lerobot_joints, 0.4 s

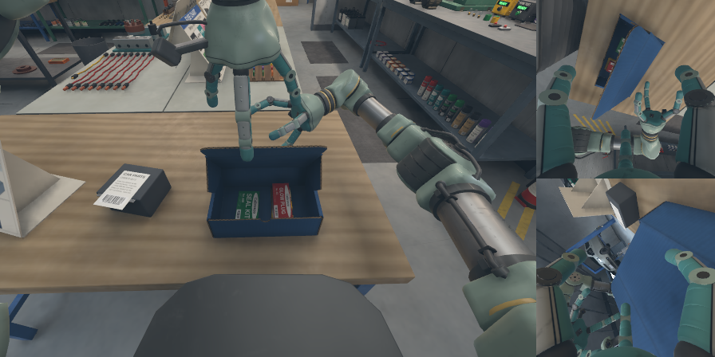R joints 78 17 -63 48 -76 113 -58, 553 4 178, -44 86 -24, -73 -50 -47, 120, tips 0 -68 147, 59 34 146, -59 34 147. L joints 120 18 -80 98 -110 126 98, 425 26 303, 12 -4 -99, 53 85 3, 142, tips 0 82 147, 71 -41 147, -71 -41 147. Torso joints 251. Base. Head 0 46. Camera 107 -1 488, 69 0 -72, 0 -100 0
{"right_j1.pos": 77.6, "right_j2.pos": 16.9, "right_j3.pos": -63.5, "right_j4.pos": 47.9, "right_j5.pos": -75.7, "right_j6.pos": 113.3, "right_j7.pos": -58.3, "right_grip.pos": 85, "right_thumb_x.pos": 0.0, "right_thumb_y.pos": -68.2, "right_thumb_z.pos": 147.0, "right_index_x.pos": 59.2, "right_index_y.pos": 34.2, "right_index_z.pos": 146.4, "right_middle_x.pos": -58.5, "right_middle_y.pos": 33.8, "right_middle_z.pos": 146.9, "left_j1.pos": 119.9, "left_j2.pos": 17.9, "left_j3.pos": -79.9, "left_j4.pos": 97.6, "left_j5.pos": -109.7, "left_j6.pos": 125.7, "left_j7.pos": 98.3, "left_grip.pos": 100, "left_thumb_x.pos": 0.0, "left_thumb_y.pos": 81.7, "left_thumb_z.pos": 146.6, "left_index_x.pos": 71.1, "left_index_y.pos": -41.3, "left_index_z.pos": 146.9, "left_middle_x.pos": -71.2, "left_middle_y.pos": -40.9, "left_middle_z.pos": 146.9, "t1.pos": 251.4, "forward.pos": 0.0, "left.pos": 0.0, "turn_left.pos": 0.0, "pan.pos": 0.1, "tilt.pos": 46.0}

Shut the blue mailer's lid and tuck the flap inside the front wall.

{"right_j1.pos": 77.4, "right_j2.pos": 16.7, "right_j3.pos": -63.4, "right_j4.pos": 48.0, "right_j5.pos": -75.6, "right_j6.pos": 112.9, "right_j7.pos": -58.1, "right_grip.pos": 85, "right_thumb_x.pos": 0.0, "right_thumb_y.pos": -69.0, "right_thumb_z.pos": 146.2, "right_index_x.pos": 59.4, "right_index_y.pos": 34.2, "right_index_z.pos": 146.4, "right_middle_x.pos": -58.0, "right_middle_y.pos": 33.5, "right_middle_z.pos": 146.8, "left_j1.pos": 119.1, "left_j2.pos": 14.5, "left_j3.pos": -81.7, "left_j4.pos": 94.7, "left_j5.pos": -109.7, "left_j6.pos": 127.3, "left_j7.pos": 101.9, "left_grip.pos": 100, "left_thumb_x.pos": 0.0, "left_thumb_y.pos": 81.9, "left_thumb_z.pos": 146.8, "left_index_x.pos": 71.0, "left_index_y.pos": -41.3, "left_index_z.pos": 146.9, "left_middle_x.pos": -70.6, "left_middle_y.pos": -41.5, "left_middle_z.pos": 147.1, "t1.pos": 251.3, "forward.pos": 0.1, "left.pos": 0.0, "turn_left.pos": 0.0, "pan.pos": 0.1, "tilt.pos": 46.0}
